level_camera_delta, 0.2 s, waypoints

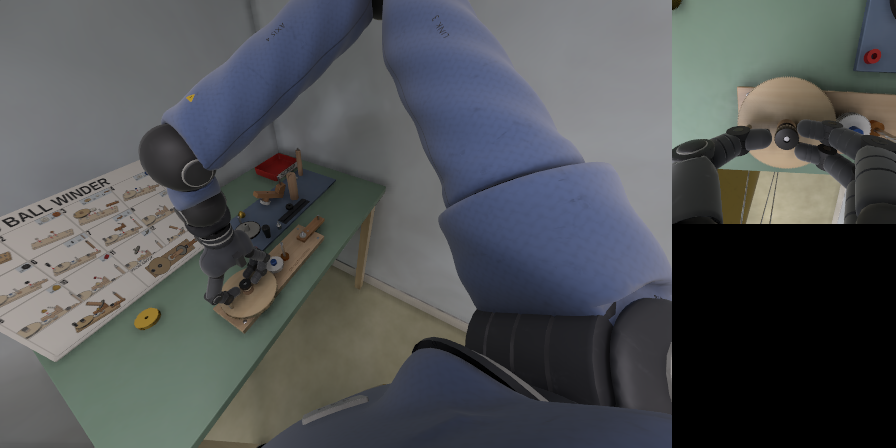R -232 511 293, 0 100 -1, 52 1 85, 28, tips 0 -26 159, 15 25 160, -15 24 160. Base. Camera 577, 0 70 71, 100 0 0

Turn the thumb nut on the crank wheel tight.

R500500499500501500491t500505500i500495500m500495500 B500500500
